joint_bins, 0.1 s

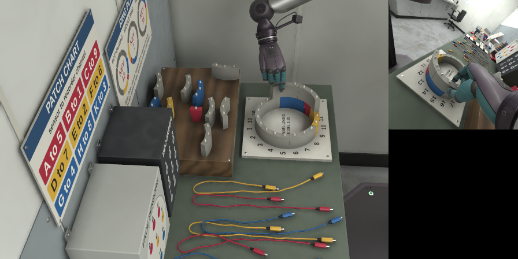R joints 63 77 66 82 -28 79 -100, 470 -108 32, -13 9 -99, -20 97 11, 3, tips 16 35 124, 16 62 125, 7 45 63, -10 43 56, -22 42 51. Torso joints 704. Base. Camera 522 1101 1064, 13 -69 -71, -99 -12 -7

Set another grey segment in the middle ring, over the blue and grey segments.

128 128 128 128 128 128 128 17 128 126 128 128 130 128 128 128 128 128 128 128 128 128 128 128 128 128 128
